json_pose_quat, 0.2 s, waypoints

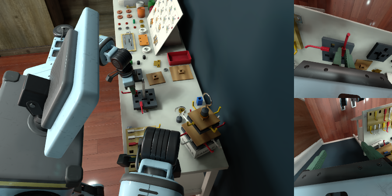R 388 -189 1182, 0 0 -100, 0 100 0, 110. L 352 407 930, 17 0 -99, -1 100 0, 11. Base. Camera 342 -451 1837, 6 66 -75, 99 -13 -3
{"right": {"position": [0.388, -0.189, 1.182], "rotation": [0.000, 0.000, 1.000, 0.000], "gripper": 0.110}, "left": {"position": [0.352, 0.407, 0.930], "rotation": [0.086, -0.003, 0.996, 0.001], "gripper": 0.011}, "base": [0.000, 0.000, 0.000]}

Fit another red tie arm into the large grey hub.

{"left": {"position": [0.352, 0.407, 0.922], "rotation": [0.086, -0.002, 0.996, 0.000], "gripper": 0.000}, "base": [0.000, -0.001, 0.000]}
